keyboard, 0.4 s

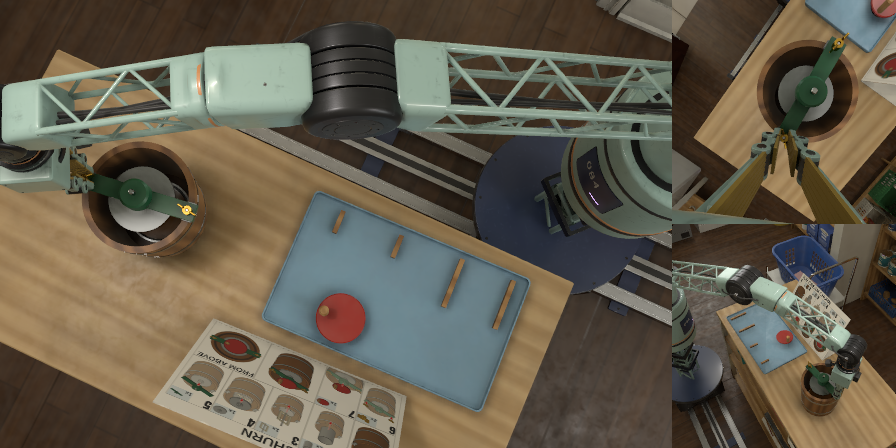R -441 1270 265, 0 100 0, 8 0 -100, 14. Base. Camera 1506, 1 99 14, 100 -1 0

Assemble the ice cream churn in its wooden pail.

> d1 e31 x14
